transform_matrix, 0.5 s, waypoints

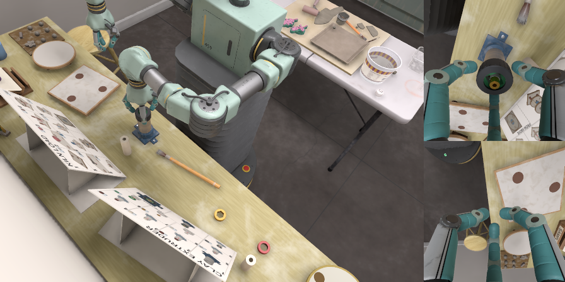R 334 -363 193, 0 0 -100, 82 -57 0, 20, tips 0 -18 146, 16 9 147, -16 9 147. L 417 -55 132, 0 0 -100, 56 83 0, 60, tips 0 38 146, 33 -19 147, -33 -19 147. Base. Camera 807 523 989, -46 -32 -83, -68 73 10
right matrix: 0.566 0.825 0.003 0.334 0.825 -0.566 0.000 -0.363 0.001 0.002 -1.000 0.193; gripper: 0.020; thumb: 0.000 -0.018 0.146; index: 0.016 0.009 0.147; middle: -0.016 0.009 0.147
left matrix: -0.831 0.557 -0.003 0.417 0.557 0.831 0.005 -0.055 0.005 0.002 -1.000 0.132; gripper: 0.060; thumb: 0.000 0.038 0.146; index: 0.033 -0.019 0.147; middle: -0.033 -0.019 0.147
base: 0.000 0.000 0.000

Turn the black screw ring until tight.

right matrix: 0.566 0.825 0.002 0.334 0.825 -0.566 -0.002 -0.363 0.000 0.003 -1.000 0.193; index: 0.016 0.008 0.147; middle: -0.015 0.009 0.147
left matrix: -0.957 -0.289 -0.001 0.417 -0.289 0.957 0.007 -0.055 -0.001 0.007 -1.000 0.132; gripper: 0.050; thumb: 0.000 0.033 0.146; index: 0.027 -0.016 0.147; middle: -0.028 -0.016 0.147
base: 0.000 -0.001 0.000
